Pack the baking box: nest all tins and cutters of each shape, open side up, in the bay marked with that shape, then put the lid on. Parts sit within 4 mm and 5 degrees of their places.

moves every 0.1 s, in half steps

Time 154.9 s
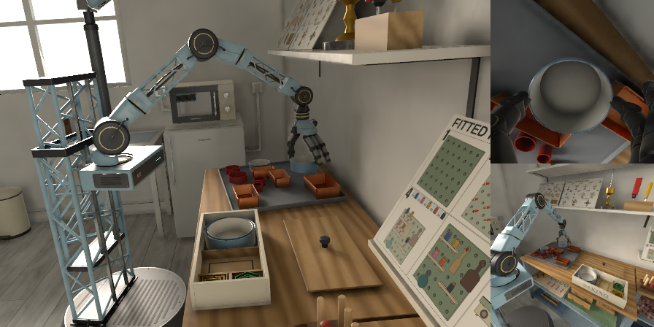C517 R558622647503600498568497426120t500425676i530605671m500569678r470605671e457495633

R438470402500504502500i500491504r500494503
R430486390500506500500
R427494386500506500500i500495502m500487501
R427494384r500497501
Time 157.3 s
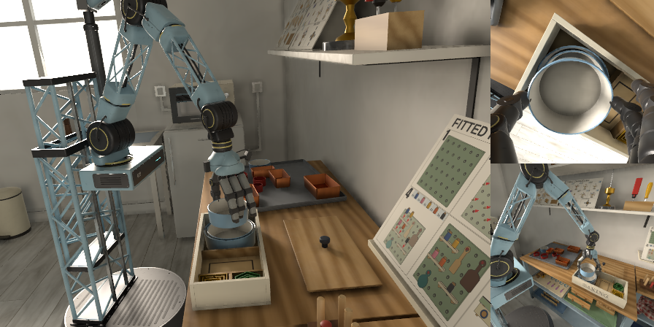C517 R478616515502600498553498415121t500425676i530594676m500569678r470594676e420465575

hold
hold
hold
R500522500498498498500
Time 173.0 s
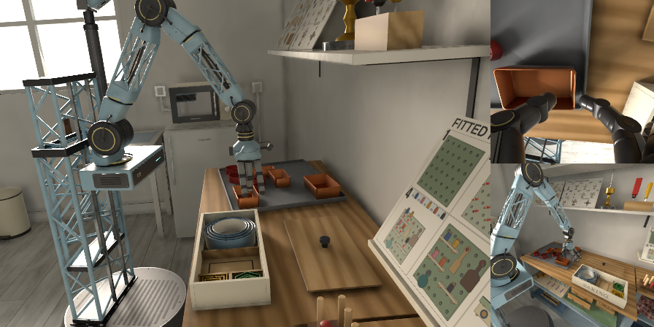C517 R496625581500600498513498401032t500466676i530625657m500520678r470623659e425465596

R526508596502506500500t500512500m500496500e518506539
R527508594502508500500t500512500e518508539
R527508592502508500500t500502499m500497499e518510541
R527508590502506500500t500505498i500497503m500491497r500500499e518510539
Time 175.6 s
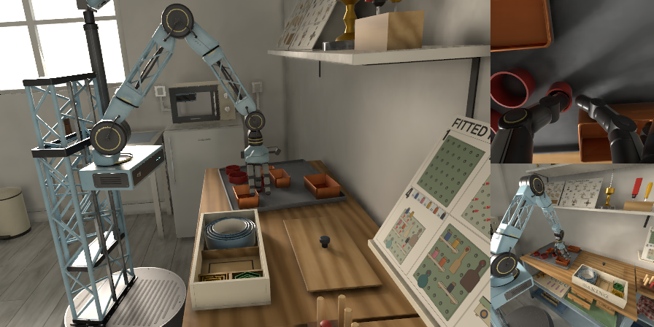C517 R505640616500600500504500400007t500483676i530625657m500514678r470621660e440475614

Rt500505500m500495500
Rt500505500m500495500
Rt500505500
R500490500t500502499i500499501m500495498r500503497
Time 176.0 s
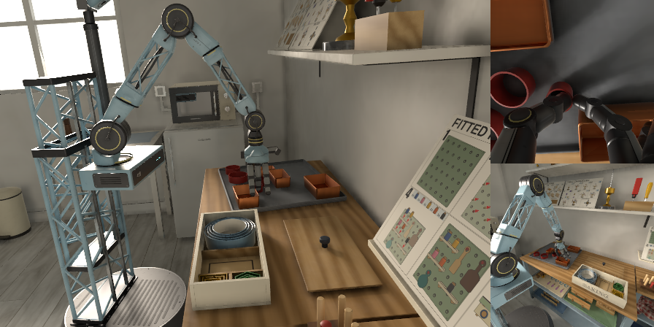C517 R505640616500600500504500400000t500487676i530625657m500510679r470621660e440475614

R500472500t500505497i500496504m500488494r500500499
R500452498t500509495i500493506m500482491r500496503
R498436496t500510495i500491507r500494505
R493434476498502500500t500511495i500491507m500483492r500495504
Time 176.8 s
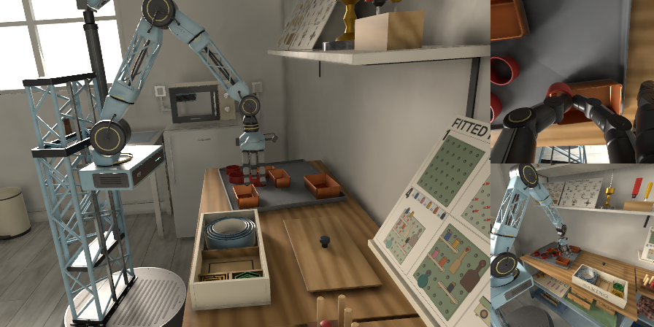C517 R501623600501600496500496400000t500488675i530606672m500508678r470610669e426465609

R465496378490510501500
R463496376490510501500r500499501
R463494376490510501500e488494465
R465494378490510501500
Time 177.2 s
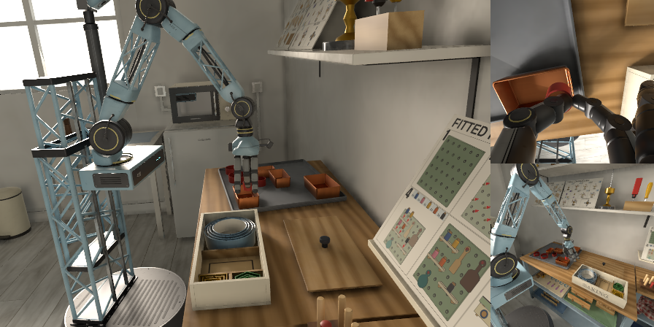C517 R494622575500599490493490401000t500488675i530605672m500508678r470608670e423463602

R467494378490510499500
R467494378490508501500
R465494378490508501500
R465494378490510501500
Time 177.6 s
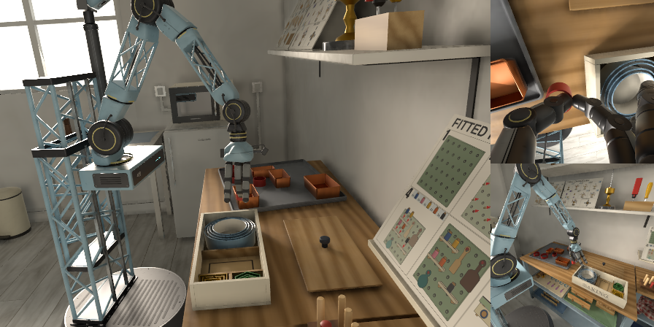C517 R487620549499599484487484402000t500488675i530605672m500508678r470606672e423463595

R465494378488510501500
R465494378488510501500
R465496380490510501500
R470496392492508502500
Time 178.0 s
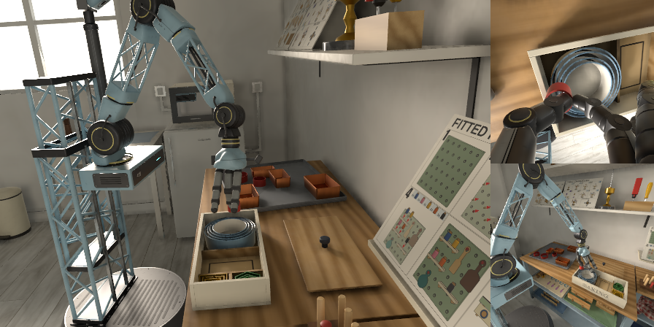C517 R481619524497597478480477405000t500488675i530605672m500508678r470606672e424465588

R477496413492506502500
R485496445494504502500
R493498476
hold
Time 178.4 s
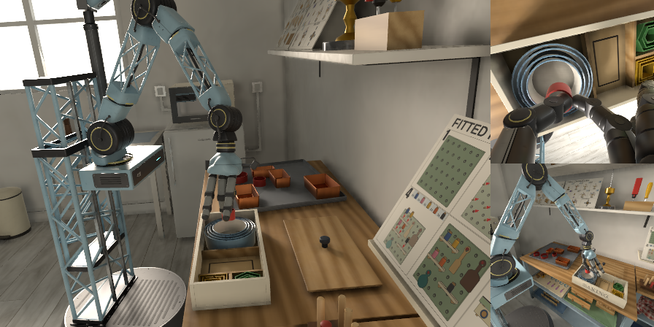C517 R477619511495597475477474406000t500488675i530605672m500508678r470606672e426466584

hold
R500500502498500500500
hold
hold
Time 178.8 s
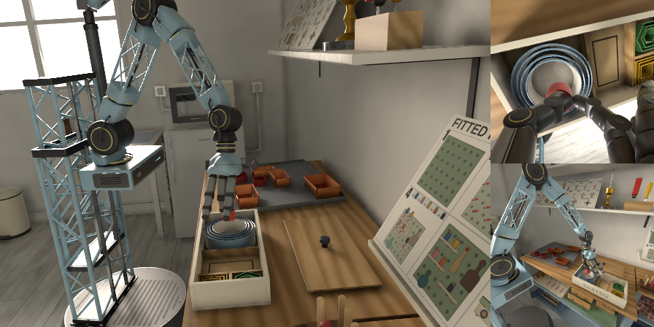C517 R477619511495596474477473406000t500488675i530605672m500508678r470606672e426466585

R500526500502498500500
R500552498504498502500e528522472
R500568498
R502562498
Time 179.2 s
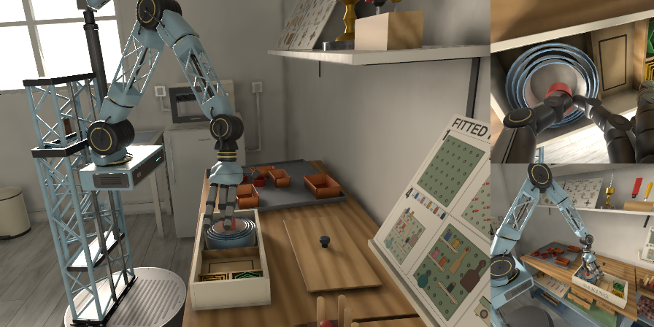C517 R477627511494597475478475406000t500488675i530605672m500508678r470606672e431470581

R500550502
R500534500
R498516500
hold
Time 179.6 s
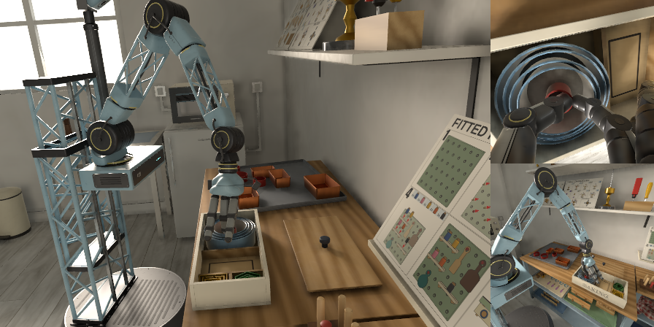C517 R477635511494597475479475406000t500488675i530605672m500508678r470606672e436474579

hold
hold
Rt500508497i500502499m500487494
Rt500503499i500501500m500496498r500501500
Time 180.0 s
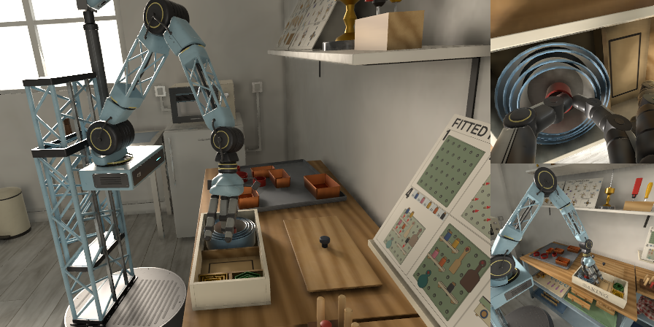C517 R477635511494597475478475406000t500488675i530606672m500509678r470606672e436474579

Rt500499500m500501500
hold
Rt500499500r500500501
Rt500499500m500500499r500500501
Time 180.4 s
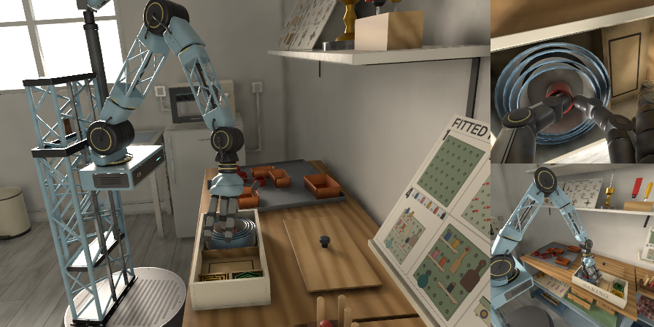C517 R477635511494597475478475406001t500487676i530605672m500511678r470607671e436474579

Rt500497500i500502499m500503500r500501500
Rt500494500i500508495m500506500r500508495
Rt500494500i500512491r500510493
Rt500497500
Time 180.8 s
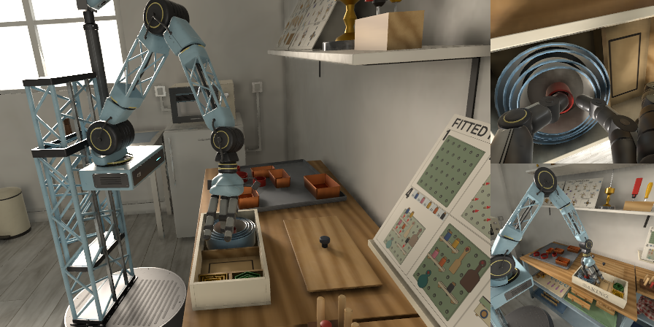C517 R477635511494597475478475406011t500482676i530611668m500516678r470613667e436474579

Ri500506495r500508494
R500490500i500513489r500506495
R500478500r500506495
R500464500r500505496
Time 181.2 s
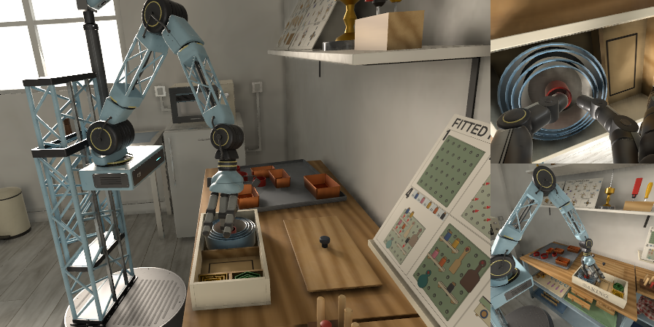C517 R477632511494597475478475406012t500481676i530619662m500517678r470619662e435473580

R500462500i500507494r500505496
R502472500i500503497r500504496
Ri500505496r500503497
Rr500503497
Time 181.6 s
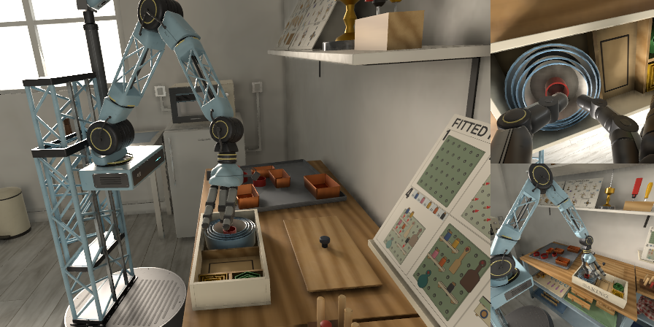C517 R478627511494597475478475406012t500481676i530621660m500517678r470621660e431470581

Rr500505496
R500496502
R502476508500498500500r500503497
R505456520502496500500
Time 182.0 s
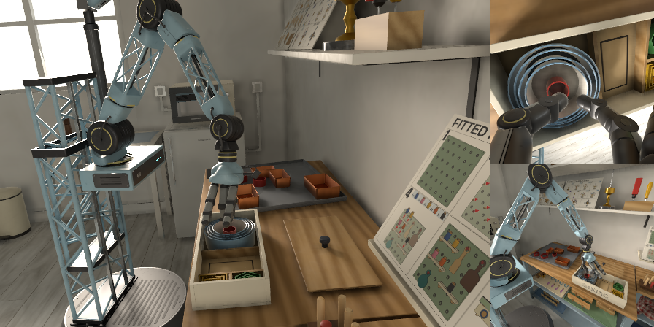C517 R478625512495597475479475405012t500481676i530623658m500517678r470625657e430469582

R515460559504492498500
R526484596506488498500
R535502620506486500500
R535508624508484500500
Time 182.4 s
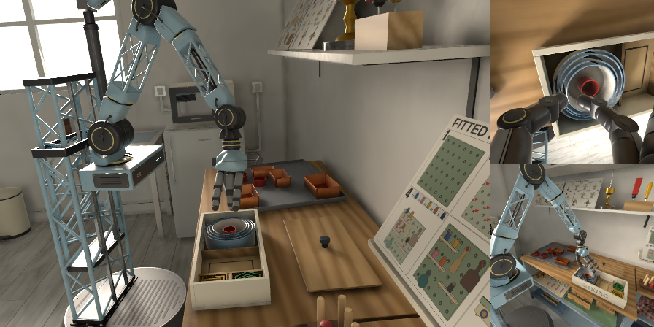C517 R483621532497598478487478403012t500481676i530623658m500517678r470625656e425465589

R535508624508484498500
R533510624508484498500
R535508624508484500500e498496528
R535508624508484500500
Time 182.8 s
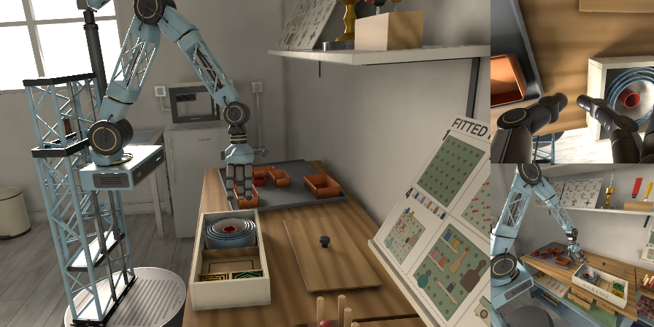C517 R490623557500599483498483401012t500481676i530623658m500517678r470625656e424464597

R535508624510484501500
R535510626510484501500
R535510622508484500500
R535510622508484500500
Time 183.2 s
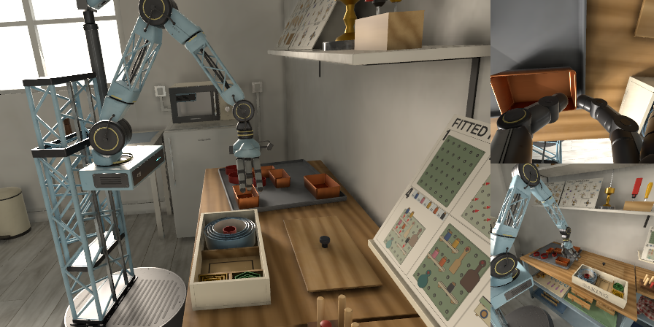C517 R496625583501599488510488401012t500481676i530623658m500517678r470625656e426465604

R537508624510484501500
R537508624510484501500
R535508622510484501500
R535508622508486500500
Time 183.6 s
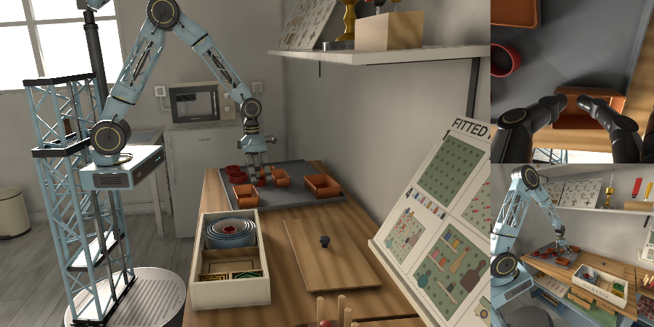C517 R503627609501600494521494402012t500481676i530623658m500517678r470625656e429467611

R533512618508486500500
R532514610508486500500e529520522
R525518590508488500500
R520518567506492500500
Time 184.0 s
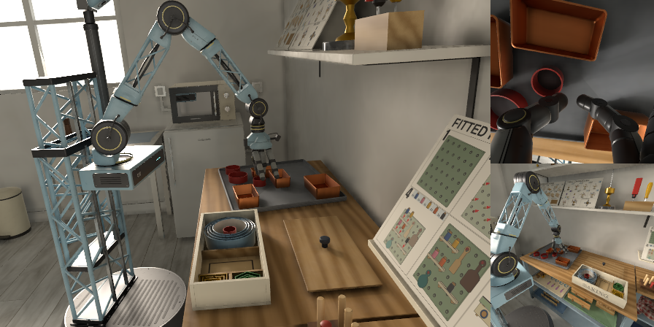C517 R508630630500600498529498404012t500481676i530623658m500517678r470625656e435471617

R510512537504496500500
R505504512
hold
hold
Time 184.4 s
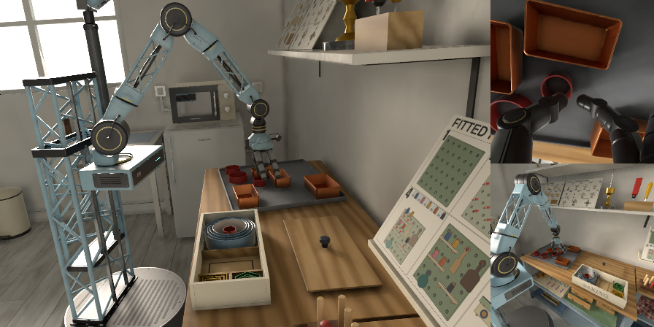C517 R509631633500600499530499405012t500481676i530623658m500517678r470625656e437473619

R500516498
R500530498502500498500
R500536498
R500528500
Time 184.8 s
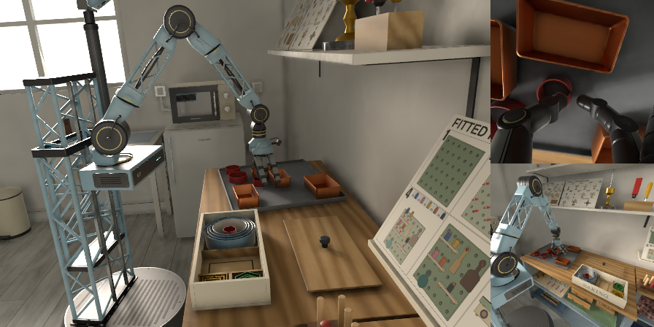C517 R509637633500600500530500405012t500481676i530623658m500517678r470625656e440475618

R500522500
R500522500
hold
R500504500
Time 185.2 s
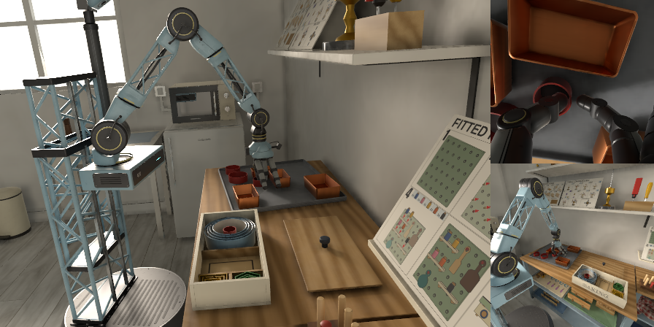C517 R509640633501600500530500405012t500481676i530623658m500517678r470625656e442477619

hold
hold
Rt500503500m500496500
Rt500504500m500495500
Rt500504500m500495500
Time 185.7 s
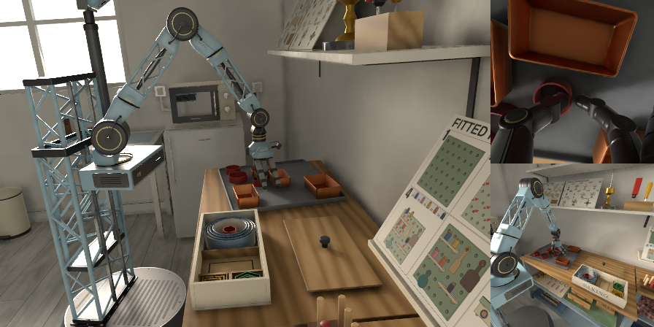C517 R509640633501600500530500405006t500484676i530623658m500513678r470625656e442477619

Rt500504500m500495500
Rt500504500m500495500
Rt500504500m500495500
R500490500t500501500m500498499r500499501
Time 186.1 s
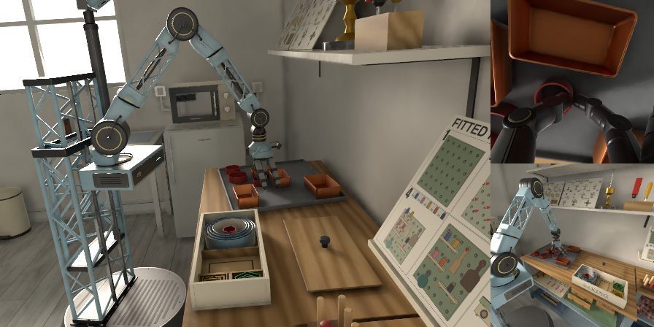C517 R509640633501600500530500405000t500487676i530623658m500510679r470625656e442477619

R500472500t500504498i500499500m500492496r500497503
R498450498t500508496i500496503m500486493r500493506
R496432492498502500500t500511495i500493506m500483491r500493506
R490434467496504500500i500493505r500492506
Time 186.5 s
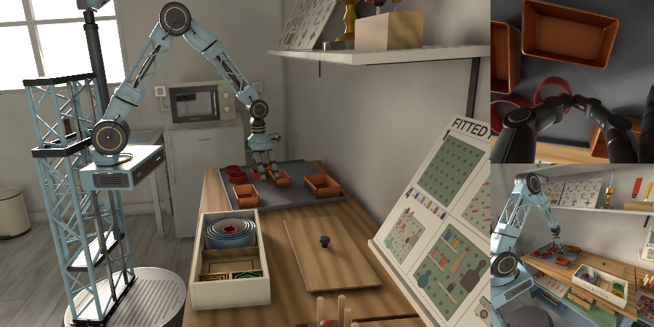C517 R509629632501600499529499404000t500488675i530615665m500508677r470619662e436472618

R480450431494508498500i500495504m500483492r500492506
R472470396492512498500i500495503r500492506
R467484380490516499500i500494504r500492505
R465490378488516499500r500492505
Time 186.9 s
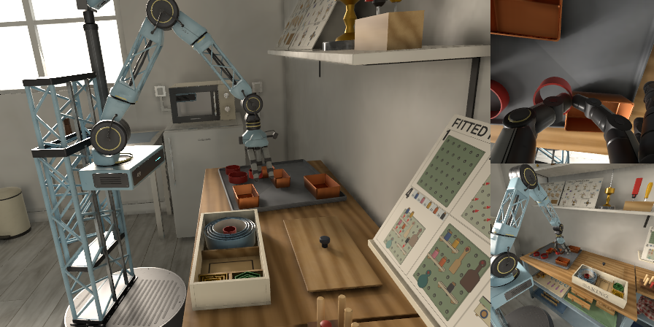C517 R504623610502600494521493402000t500488675i530608670m500508677r470608669e428466613

R463492376486516499500i500494503r500492505
R463490376486516499500i500496502r500492505e477488477
R463492376486516499500i500496502
R465494374486516499500i500495502r500497501
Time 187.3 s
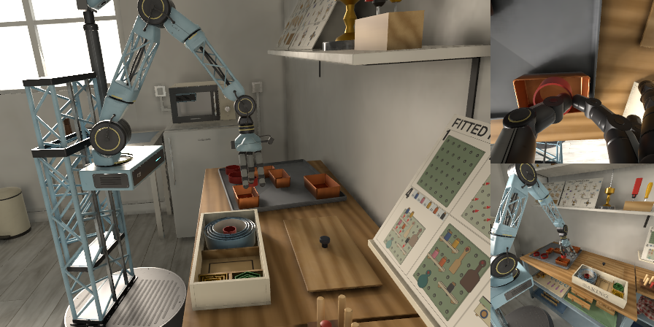C517 R497622585502599485510485402000t500488675i530602673m500508677r470600675e423464608

R465492376486516499500
R465492376488516499500i500495502r500499500
R465492376488516501500i500496502r500496501
R465492374486516501500
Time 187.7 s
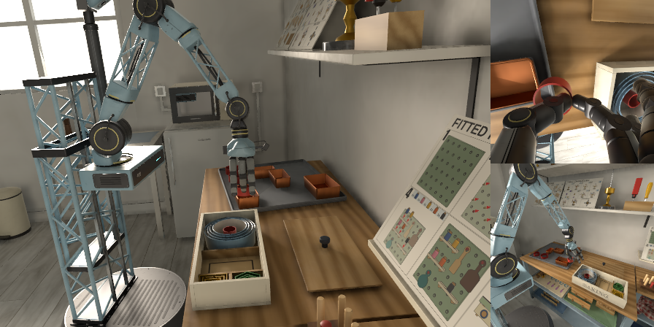C517 R491620562501598478500478402000t500488675i530597675m500508677r470598675e422463603

R465492376486516501500
R465492376486516501500
R465492376486516501500
R465492376486514501500
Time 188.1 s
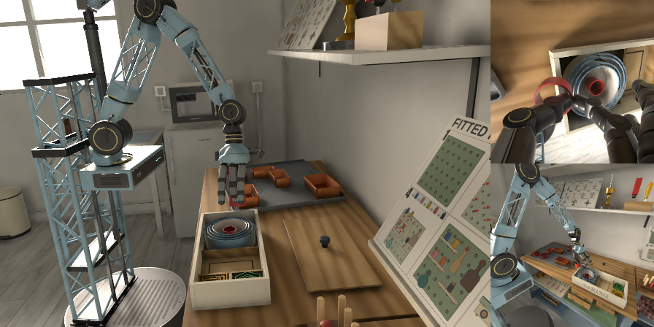C517 R483618534497595469488469406000t500488675i530595676m500508677r470595676e424464599

R465492376488514503500e520512469
R470492388488514503500e520512469
R477494411490512501500e519512477
R485496445492508502500e515510491
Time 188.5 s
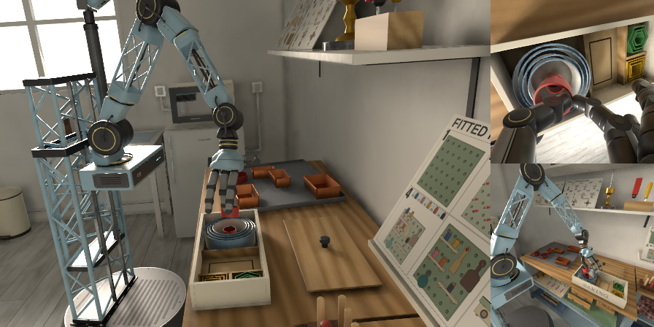C517 R478617512493593463480463409000t500488675i530595676m500508677r470595676e427466592

R493498476e508506498
Re504502504
hold
hold
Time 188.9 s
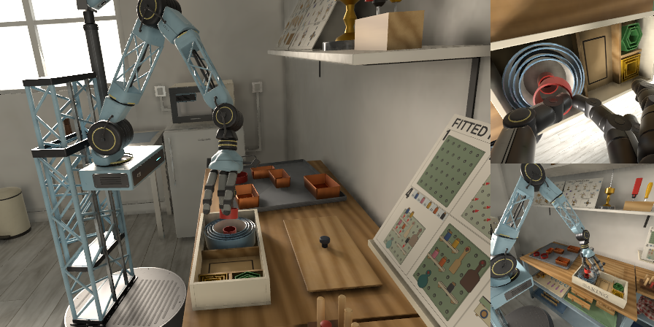C517 R477617511492592462479461410000t500488675i530595676m500508677r470595676e428467592

hold
R502512500502494500500
R502526502502490502500
R502542500
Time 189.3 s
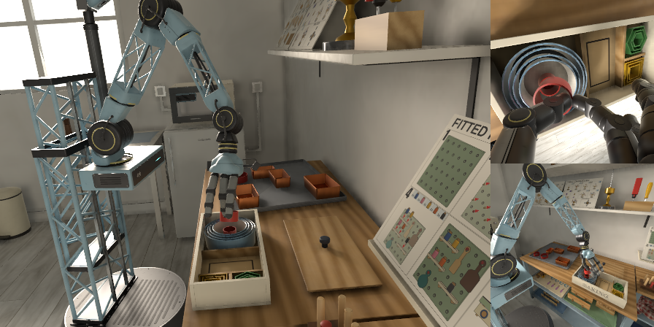C517 R478620511493593463484462409000t500488675i530595676m500508677r470595676e430468591

R502552502
R500552500502500500500
R498544500
R498532500
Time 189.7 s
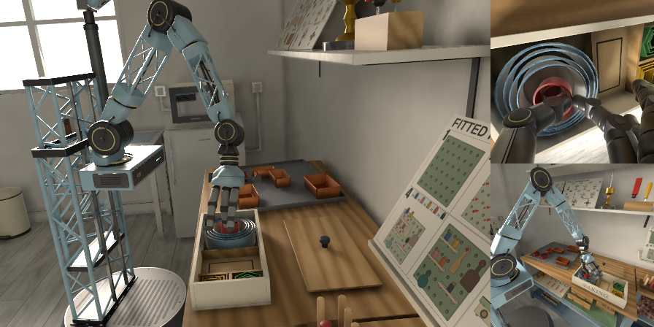C517 R478630511492593464484463409000t500488675i530595676m500508677r470595676e437473589

R500524502
R502512500
hold
hold
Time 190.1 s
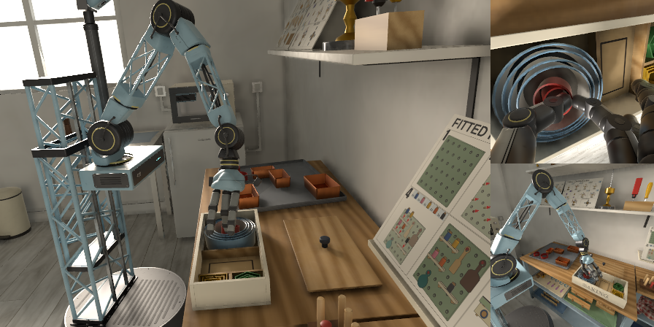C517 R478632511493593463484463409000t500488675i530595676m500508677r470595676e439475589

Rt500508497m500488495
Rt500503499m500496499
Rt500499500m500500499
Rm500500499
Rt500499500m500500499
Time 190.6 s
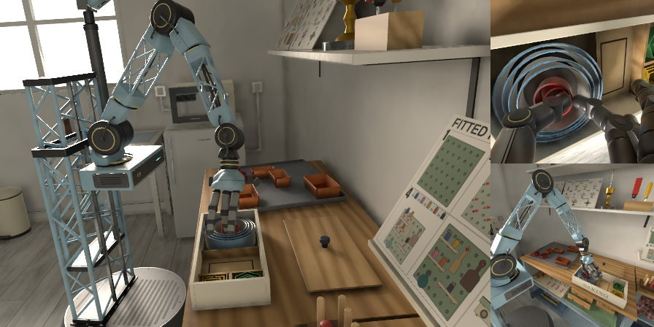C517 R478632511493593463484463409000t500487676i530595676m500510678r470595676e439475589

Rt500499500m500501500
Rt500497500i500502499m500503500r500502499
Rt500494500i500511494m500506500r500511495
Rt500495500i500518490r500516491
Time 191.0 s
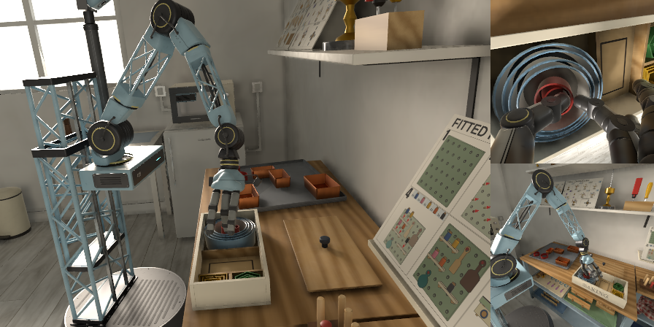C517 R478632511493593463484463409006t500484676i530598675m500513678r470598674e439474589

Rt500498500i500519488r500516490
R500498500i500517488r500515490
R500490500i500512491r500511493
R500478500i500508494r500508494
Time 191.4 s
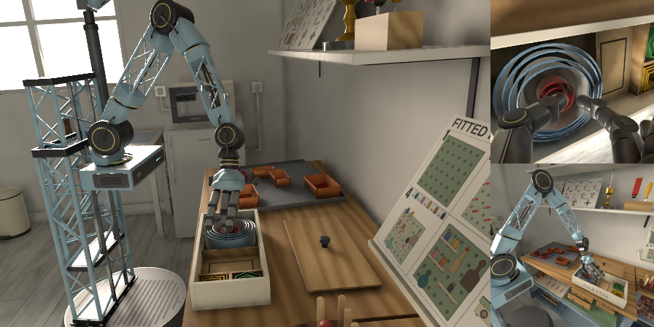C517 R478632511493593463484463409012t500481676i530619662m500516678r470617663e439474589

R500466500i500504497r500506495
R498460500
R500472500
R500488500i500501499
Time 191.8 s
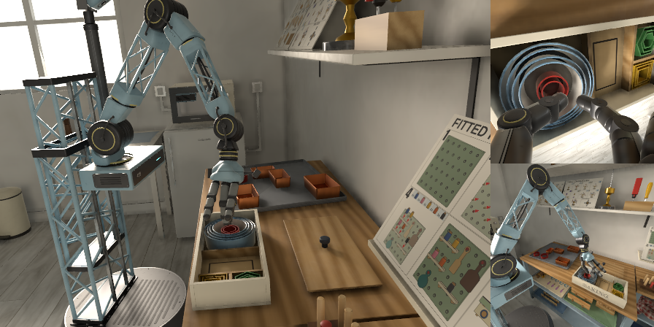C517 R478625511493593463484463409012t500482676i530624658m500516678r470624657e434470590

hold
hold
R499480516500498500500
R500464538502496500500
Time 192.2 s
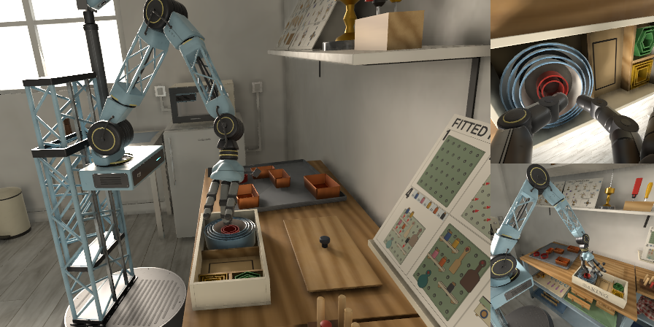C517 R478624512493593464484463408012t500482676i530623658m500517678r470624657e433470591

R501470580502494498500
R501494614504490500500
R504510636506488500500
R504510640506488500500e471482546
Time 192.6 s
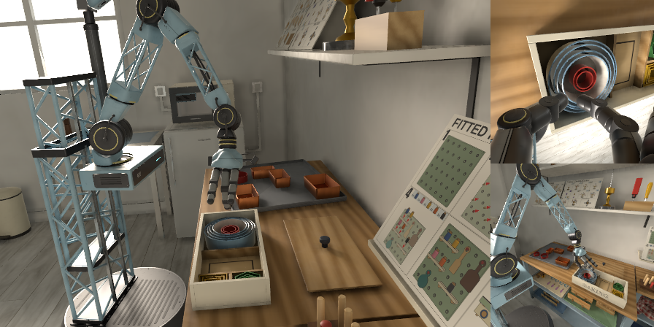C517 R478621533496594465490465407012t500482676i530623658m500517678r470625657e425464601

R502510638506490500500
R502510638508488500500
R504510638508488500500
R502510636508488500500
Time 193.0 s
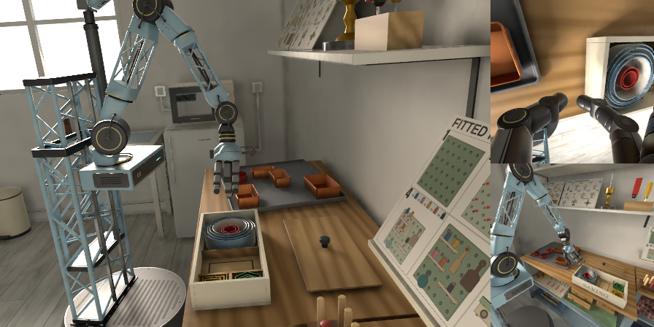C517 R478623561499595469498469405012t500482676i530623658m500517678r470625657e419462610

R502510636508490500500
R504510638508490500500
R504510636508488500500e487496521
R504510638508488500500e491498510
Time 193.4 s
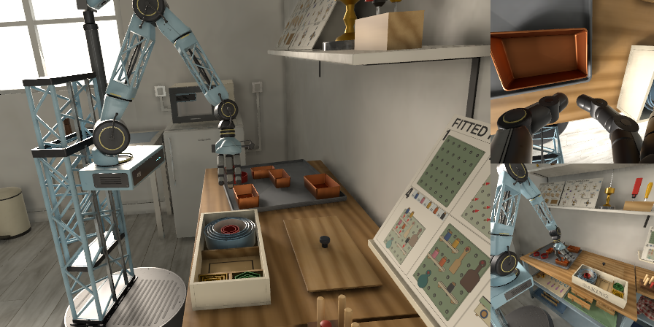C517 R478625589501596473505473404012t500482676i530623658m500517678r470625657e416461619

R504510634508488500500e498500506
R504510638508488500500e506504508
R504510638508488500500e512506509
R504510636508488500500e518510509
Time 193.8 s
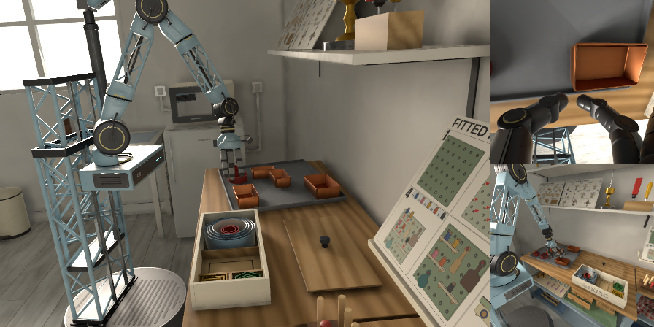C517 R478627617503597476513476404012t500482676i530623658m500517678r470625657e416461621

R506510637510488501500e523514509
R506510639510490503500e527516514
R504510638508490502500e533520518
R504512638508488502500e539524518
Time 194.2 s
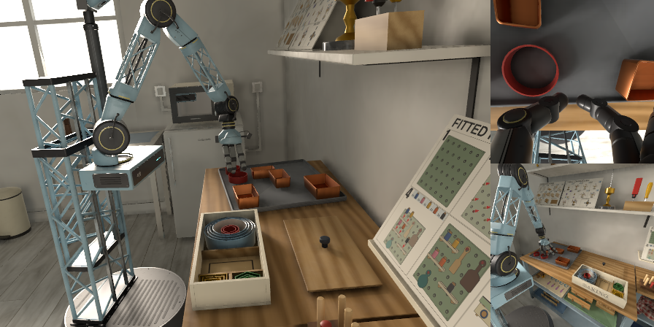C517 R478629646503598481521481404012t500482676i530623658m500517678r470625657e421464625

R506510637508488500500e539526518
R506508631508488500500e541528518
R503508612508490500500e539526516
R503506584506492502500e534522508
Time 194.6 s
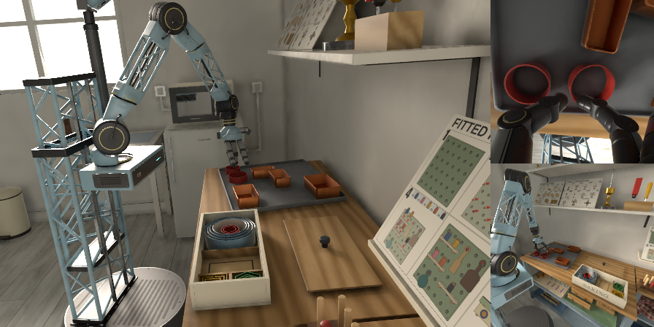C517 R478631672504599485529484406012t500482676i530623658m500517678r470625657e429470630

R501504546e522514499
R501502516504500500500
hold
hold
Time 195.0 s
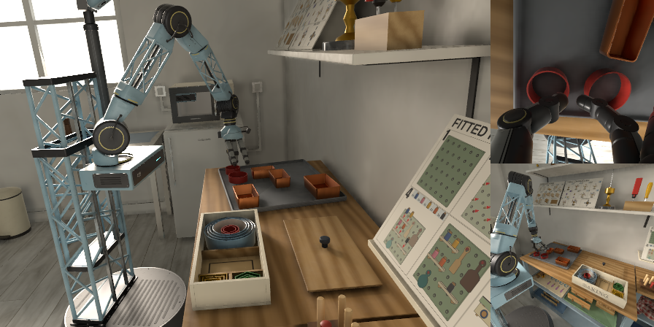C517 R478631678504599487530486406012t500482676i530623658m500517678r470625657e432472630

R502514498502500500500
R504528500504500498500
R504534500
R500528500
